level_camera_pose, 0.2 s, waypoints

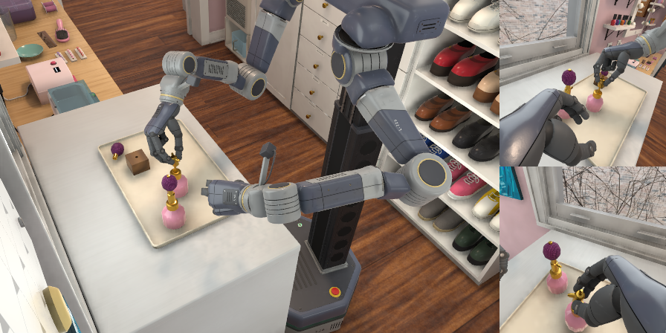R -169 808 845, 33 85 -41, -78 0 -63, 9, tips 15 34 124, 24 58 125, 6 57 125, -10 42 56, -22 42 51. L -29 799 735, 1 70 71, 100 0 -2, 35, tips 15 -22 124, 23 -72 126, 6 -72 125, -10 -40 66, -21 -39 59. Base. Camera 936, 2 70 71, 100 -3 0
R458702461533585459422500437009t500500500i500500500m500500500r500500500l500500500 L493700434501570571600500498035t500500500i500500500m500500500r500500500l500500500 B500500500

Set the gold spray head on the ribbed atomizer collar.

R458702461530587460422498437000t503518494i498490496m500491496l501499500 L492700434501571571600500498035
